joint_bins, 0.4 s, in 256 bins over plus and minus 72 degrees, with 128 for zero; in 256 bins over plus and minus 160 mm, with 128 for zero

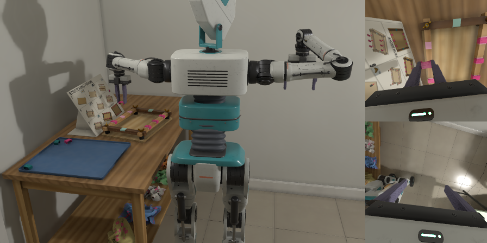R joints 52 94 -30 120 -76 108 -151, 311 -430 1076, 0 0 -100, 0 -100 0, 128. L joints 93 61 -108 49 101 -79 -24, 506 587 905, 0 1 -100, -19 -98 -1, 33. Torso joints 392. Base. Camera -1538 -145 1623, 91 16 -38, 16 -99 -3

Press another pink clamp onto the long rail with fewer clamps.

128 127 128 128 128 129 129 255 128 128 128 127 128 128 127 0 128 151 127 121
